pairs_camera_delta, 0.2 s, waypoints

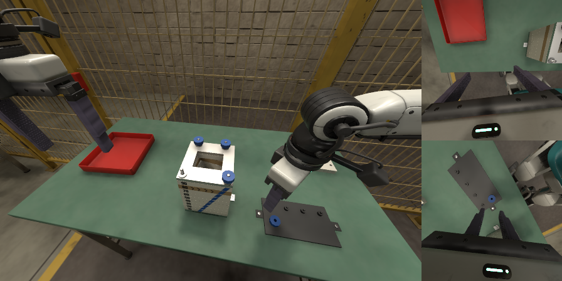R 169 157 372, 0 75 66, -79 40 -47, 43. L -294 9 304, 0 76 65, 100 2 -3, 128. Base. Head 1 41. Camera 472, 0 -76 -65

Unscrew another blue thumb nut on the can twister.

R: position x=-24 y=-52 z=-14 rotation rx=-0.6 ry=+20.9 rz=+17.9 | L: position x=+0 y=+0 z=+0 rotation rx=-0.1 ry=+0.1 rz=+0.1 | base forward=+0 left=+0 turn_left=+0.0 | head pan=+0.2 tilt=+0.0
